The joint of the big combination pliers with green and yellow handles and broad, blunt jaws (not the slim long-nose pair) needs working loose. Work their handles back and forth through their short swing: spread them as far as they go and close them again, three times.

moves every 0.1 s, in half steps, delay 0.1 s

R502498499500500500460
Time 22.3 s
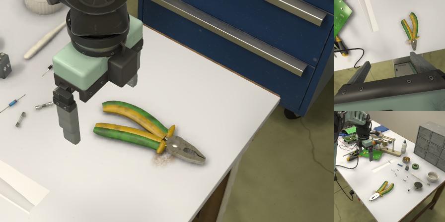C552 R493647364500600500556500583110e570553375

R502510512500498500460
R501530532500492500460
R500552553500488500500
R500566566500486500460
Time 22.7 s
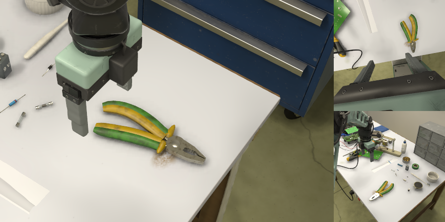C552 R493652370500600500552500585070e568555377

R500572572500484500460
R500574572501484502460
R502576570501484502470
R500576566500484500500
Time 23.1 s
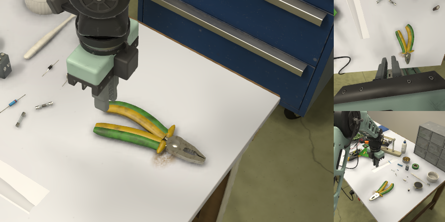C552 R492668385500600500542500591000e562560384

R500576566500484500500
R501578563500484500500
R503582561501484502500
R501584557501484502500
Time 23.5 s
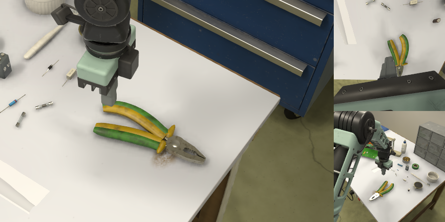C552 R492684398500600500531500595000e555568393

R501574544501486502500
R500558530502490499500
R499534515502494499500
R500516506
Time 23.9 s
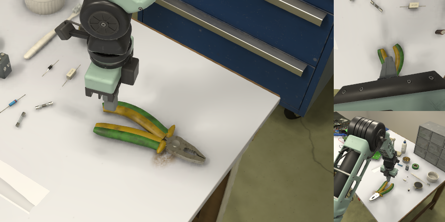C552 R492697405501600500524500597000e550576398

hold
hold
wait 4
R503496497
hold
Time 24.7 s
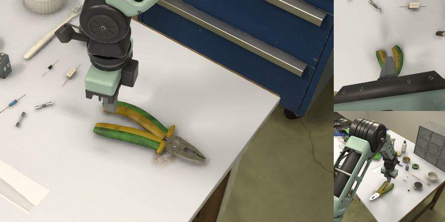C552 R492698405500600500524500597000e550576398

hold
hold
R502520499
R504542499
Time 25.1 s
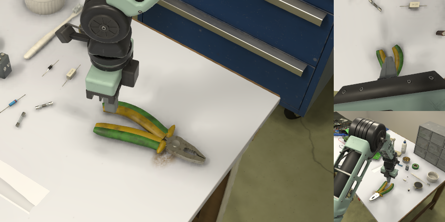C552 R492698405500600500524500597000e549576398

R504548499
R501532497501504502540
R501516497501532502500
R502504499500558500540
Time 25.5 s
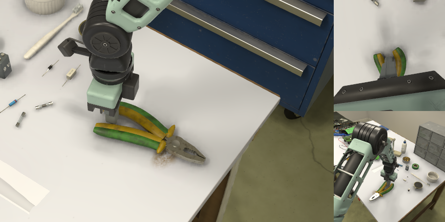C552 R493706405500600500537500593021e546581397

R502498499500548500540
R502498499500520500540
hold
hold
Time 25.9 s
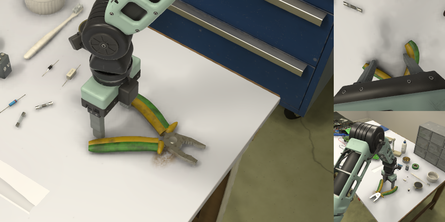C552 R493706405500600500551500586075e546581395

hold
R500498500500500500490
hold
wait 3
R501498497
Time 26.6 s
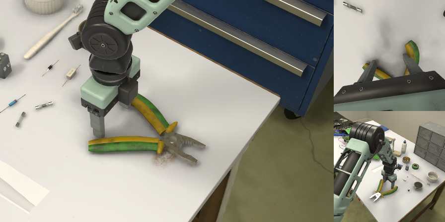C552 R493706405500600500551500586065e546581395

R503494497
R505478496
R513462493500500500540
R541460483500502500540
